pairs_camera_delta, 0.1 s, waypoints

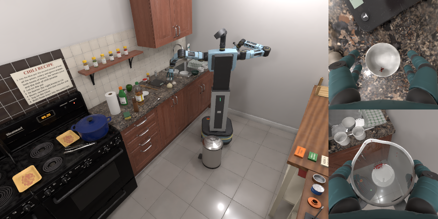R 925 -773 2449, -25 33 91, 87 -34 37, 112, tips 19 -67 128, 19 67 129, -19 60 133, -19 -62 132. L 76 -441 2492, -14 87 47, -34 -49 80, 100, tips 19 58 131, 19 -58 131, -19 -58 131, -19 58 131. Base. Camera 1984, -10 -82 -56

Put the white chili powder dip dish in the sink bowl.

R: position x=+0 y=+0 z=+0 grip=-9 thumb thumb_x=-2 thumb_y=+20 thumb_z=+5 index index_x=+1 index_y=-30 index_z=+5 middle middle_x=+2 middle_y=-59 middle_z=-4 ring ring_x=+2 ring_y=+61 ring_z=-2 | L: position x=+2 y=+14 z=+9 rotation rx=+0.3 ry=+0.3 rz=+0.5 grip=+1 thumb thumb_x=+0 thumb_y=+0 thumb_z=+0 index index_x=+0 index_y=-1 index_z=-1 middle middle_x=+0 middle_y=-1 middle_z=-1 ring ring_x=+0 ring_y=+0 ring_z=-1 | base forward=+0 left=+0 turn_left=+0.0
